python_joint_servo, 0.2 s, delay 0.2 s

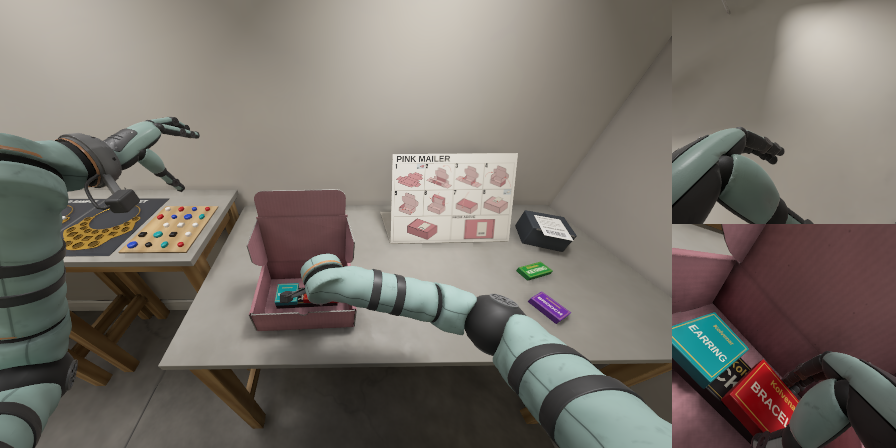R joints 69 22 -62 95 61 -108 111, 523 28 39, 0 0 -100, 100 3 0, 50, tips 13 10 104, 18 74 107, 4 72 105. L joints 50 43 12 123 69 -93 46, 561 259 383, 68 -18 -71, -68 18 -71, 81, tips 13 10 103, 18 -89 104, 3 -89 105. Torso joints 210. Base. Camera 173 -1 544, 78 -2 -62, -2 -100 0
right.servo_j([1.201, 0.381, -1.083, 1.662, 1.061, -1.887, 1.930])
right.gripper.move(0.050)
right.move_thumb(0.013, 0.010, 0.104)
right.move_index(0.018, 0.074, 0.107)
right.move_middle(0.004, 0.072, 0.105)
left.servo_j([0.870, 0.757, 0.205, 2.150, 1.202, -1.627, 0.800])
left.gripper.move(0.081)
left.move_thumb(0.013, 0.010, 0.103)
left.move_index(0.018, -0.089, 0.104)
left.move_middle(0.003, -0.089, 0.105)
torso.move(0.210)
base.move(0.000, 0.000, 0.000)

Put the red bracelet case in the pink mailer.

right.servo_j([1.198, 0.380, -1.085, 1.658, 1.057, -1.881, 1.927])
right.gripper.move(0.035)
right.move_thumb(0.013, 0.027, 0.102)
right.move_index(0.017, 0.070, 0.108)
right.move_middle(0.004, 0.058, 0.103)
left.servo_j([0.870, 0.756, 0.205, 2.149, 1.201, -1.626, 0.799])
left.move_thumb(0.013, 0.010, 0.104)
left.move_index(0.018, -0.090, 0.104)
